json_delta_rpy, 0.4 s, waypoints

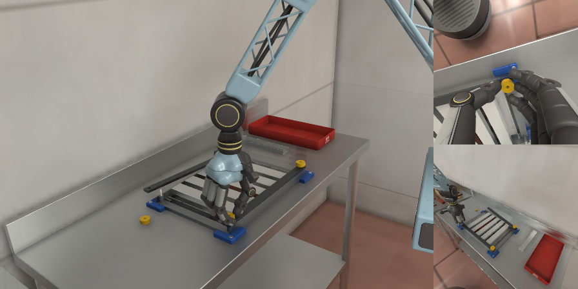R 602 178 67, 1 3 -100, 50 87 3, 24, tips 0 -21 175, 30 15 176, 0 27 179, -30 15 176. Camera 169 1003 665, 45 -80 -40, -88 -47 -5

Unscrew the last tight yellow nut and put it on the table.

{"arm": {"position": {"x": 4.6, "y": -1.9, "z": -1.1}, "rotation": {"roll": 0.4, "pitch": 0.1, "yaw": 49.4}, "grip": 0.06, "thumb": {"thumb_x": 0.0, "thumb_y": 9.1, "thumb_z": -3.8}, "index": {"index_x": 0.0, "index_y": -1.0, "index_z": 0.0}, "middle": {"middle_x": 0.0, "middle_y": -16.2, "middle_z": -4.3}, "ring": {"ring_x": 0.0, "ring_y": -1.0, "ring_z": 0.0}}}
